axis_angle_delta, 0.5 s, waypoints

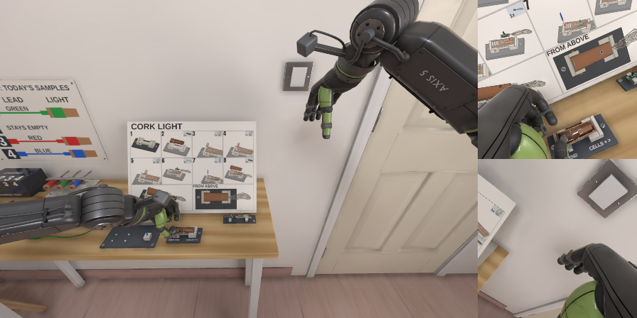R 550 -203 1109, 0 0 -100, 100 0 0, 96, tips 15 -12 123, 21 106 124, 4 106 125, -13 107 122, -28 104 102. L 468 171 837, -1 -31 -95, -100 0 1, 11, tips 18 -28 106, 17 -65 108, 6 -43 74, -10 -40 66, -22 -39 59. Base. Camera 112 -1 1274, 86 -2 -52, -2 -100 0

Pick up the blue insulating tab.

right position: 0.0 0.0 0.0; thumb: 0.0 0.0 0.0
left position: -0.2 1.4 2.3; rotation: 0.17 -0.14 -0.98 27.3; gripper: 0.6; thumb: 0.0 -0.3 -0.1; index: 0.1 0.7 -0.1; middle: 0.0 0.0 -0.2; ring: 0.0 -0.1 -0.2; little: 0.1 0.0 -0.2
